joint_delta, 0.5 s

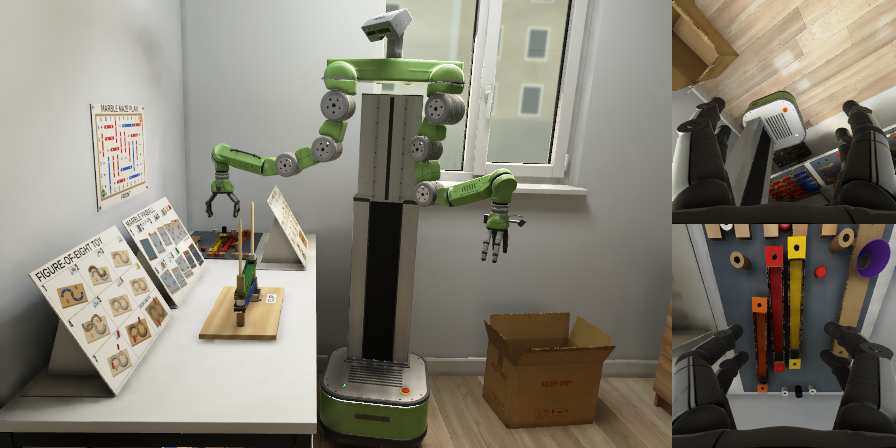R joints 100 14 40 47 46 -127 25, -6 -689 912, 1 2 -100, 18 -98 -1, 90, tips 18 -53 147, 18 53 147, -18 53 146, -18 -53 146. L joints 50 -26 26 112 121 146 -133, 245 396 887, 0 0 -100, 91 -41 0, 126, tips 18 74 147, 18 -74 147, -18 -74 147, -18 74 147. Torso joints 791. Base. Camera 1979 43 1350, -97 -12 -22, -13 99 4

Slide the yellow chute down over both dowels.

R499588379448417643417500t500500500i500499500m500500501r500500501 L500501500500500499500500 B500500500
